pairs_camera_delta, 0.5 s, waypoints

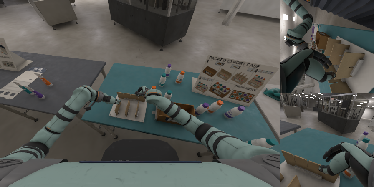R -14 0 665, -56 37 74, 25 -78 57, 19, tips 13 23 105, 20 55 105, 5 55 106. L -161 53 621, 17 13 98, -97 -15 19, 19, tips 13 -23 105, 20 -55 105, 5 -55 106. Base. Head 0 53. Camera 650, 0 -59 -81

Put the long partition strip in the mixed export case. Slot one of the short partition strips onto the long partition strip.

R: position x=-15 y=+8 z=+19 grip=+1 thumb thumb_x=+0 thumb_y=+0 thumb_z=+0 index index_x=+0 index_y=+0 index_z=+0 middle middle_x=+0 middle_y=+0 middle_z=+0 | L: position x=+5 y=+0 z=+25 grip=+1 thumb thumb_x=+0 thumb_y=+0 thumb_z=+0 index index_x=+0 index_y=+0 index_z=+0 middle middle_x=+0 middle_y=+0 middle_z=+0 | base forward=+0 left=+0 turn_left=+0.0 | head pan=-0.3 tilt=-0.1
